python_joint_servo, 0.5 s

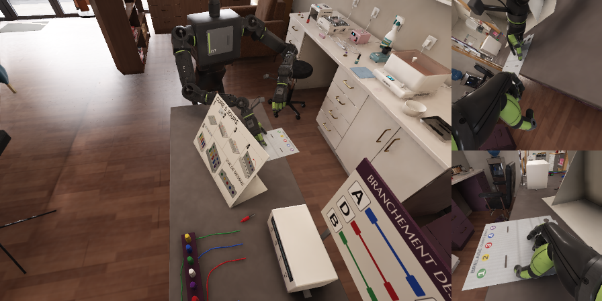R joints 52 11 -61 70 10 -55 104, 661 11 14, 33 54 -77, 86 -51 1, 46, tips 17 5 123, 15 89 124, 6 44 74, -10 40 66, -21 39 60. L joints 41 51 -51 109 54 -55 -3, 501 187 26, 18 6 -98, -67 73 -8, 29, tips 15 -16 107, 16 -77 108, 6 -43 74, -10 -40 66, -21 -39 60. Torso joints 441. Base. Camera 1287 -508 842, -59 27 -76, 42 91 0
right.servo_j([0.902, 0.188, -1.067, 1.226, 0.175, -0.952, 1.821])
right.gripper.move(0.046)
right.move_thumb(0.017, 0.005, 0.123)
right.move_index(0.015, 0.089, 0.124)
right.move_middle(0.006, 0.044, 0.074)
right.move_ring(-0.010, 0.040, 0.066)
right.move_little(-0.021, 0.039, 0.060)
left.servo_j([0.715, 0.893, -0.884, 1.898, 0.945, -0.958, -0.046])
left.gripper.move(0.029)
left.move_thumb(0.015, -0.016, 0.107)
left.move_index(0.016, -0.077, 0.108)
left.move_middle(0.006, -0.043, 0.074)
left.move_ring(-0.010, -0.040, 0.066)
left.move_little(-0.021, -0.039, 0.060)
torso.move(0.441)
base.move(0.000, 0.000, 0.000)

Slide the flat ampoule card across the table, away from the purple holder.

right.servo_j([0.816, 0.237, -1.099, 1.462, 0.092, -1.101, 1.908])
right.gripper.move(0.048)
right.move_thumb(0.011, 0.004, 0.122)
right.move_index(0.015, 0.089, 0.123)
left.servo_j([0.715, 0.894, -0.884, 1.899, 0.945, -0.958, -0.046])
left.move_index(0.016, -0.078, 0.108)
